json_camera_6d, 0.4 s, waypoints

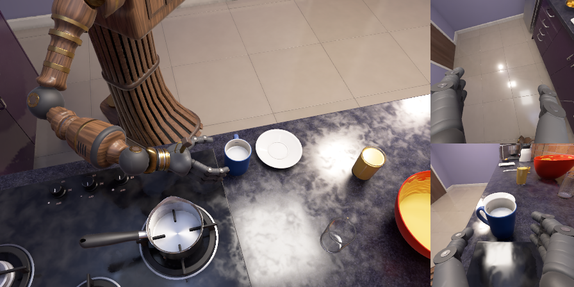R -3 40 971, 88 -2 47, 30 79 -53, 103, tips 0 -62 145, 23 59 147, 0 59 147, -23 59 147. L 407 -950 1176, 66 27 70, 2 93 -38, 126, tips 0 76 145, 23 -74 147, 0 -74 147, -23 -74 147. Camera 885, 0 -56 -83
{"right": {"position": [-0.003, 0.040, 0.971], "rotation": [0.359, -0.611, -0.706, 0.299, 0.791, -0.533], "gripper": 0.103, "thumb": [0.000, -0.062, 0.145], "index": [0.023, 0.059, 0.147], "middle": [0.000, 0.059, 0.147], "ring": [-0.023, 0.059, 0.147]}, "left": {"position": [0.407, -0.950, 1.176], "rotation": [0.751, -0.262, -0.606, 0.020, 0.926, -0.376], "gripper": 0.126, "thumb": [0.000, 0.076, 0.145], "index": [0.023, -0.074, 0.147], "middle": [0.000, -0.074, 0.147], "ring": [-0.023, -0.074, 0.147]}}

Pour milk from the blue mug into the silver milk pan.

{"right": {"position": [0.049, 0.043, 1.004], "rotation": [0.360, -0.611, -0.705, 0.297, 0.791, -0.534], "gripper": 0.090, "thumb": [0.000, -0.057, 0.146], "index": [0.023, 0.052, 0.146], "middle": [0.000, 0.052, 0.146], "ring": [-0.023, 0.052, 0.146]}, "left": {"position": [0.407, -0.950, 1.176], "rotation": [0.751, -0.262, -0.606, 0.020, 0.926, -0.376], "gripper": 0.126, "thumb": [0.000, 0.076, 0.145], "index": [0.023, -0.074, 0.147], "middle": [0.000, -0.074, 0.147], "ring": [-0.023, -0.074, 0.147]}}
